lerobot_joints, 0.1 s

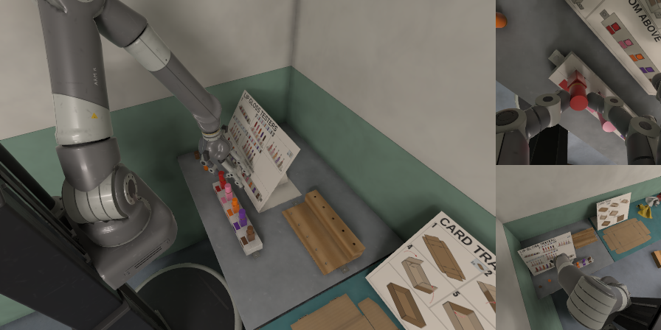R joints -53 28 -43 136 28 31 41, 423 71 117, 3 -6 -100, 38 -92 6, 16, tips 0 -21 175, 30 96 176, 0 19 177, -30 95 176. Torso joints 807. Base. Camera 47 -483 831, 47 51 -72, 71 -70 -3
{"j1.pos": -53.3, "j2.pos": 27.9, "j3.pos": -43.1, "j4.pos": 135.9, "j5.pos": 27.8, "j6.pos": 30.9, "j7.pos": 40.9, "grip.pos": 10, "thumb_x.pos": 0.0, "thumb_y.pos": -20.6, "thumb_z.pos": 175.0, "index_x.pos": 30.3, "index_y.pos": 95.5, "index_z.pos": 176.2, "middle_x.pos": 0.0, "middle_y.pos": 18.7, "middle_z.pos": 177.3, "ring_x.pos": -30.3, "ring_y.pos": 95.0, "ring_z.pos": 176.4, "t1.pos": 807.3, "forward.pos": 0.0, "left.pos": 0.0, "turn_left.pos": 0.0}

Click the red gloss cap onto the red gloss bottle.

{"j1.pos": -51.4, "j2.pos": 28.9, "j3.pos": -41.0, "j4.pos": 136.0, "j5.pos": 30.1, "j6.pos": 29.2, "j7.pos": 39.7, "grip.pos": 1, "thumb_x.pos": 0.0, "thumb_y.pos": -1.1, "thumb_z.pos": 167.2, "index_x.pos": 30.3, "index_y.pos": 95.2, "index_z.pos": 176.4, "middle_x.pos": 0.0, "middle_y.pos": -11.3, "middle_z.pos": 163.4, "ring_x.pos": -30.3, "ring_y.pos": 95.4, "ring_z.pos": 176.3, "t1.pos": 807.3, "forward.pos": 0.0, "left.pos": 0.0, "turn_left.pos": 0.0}
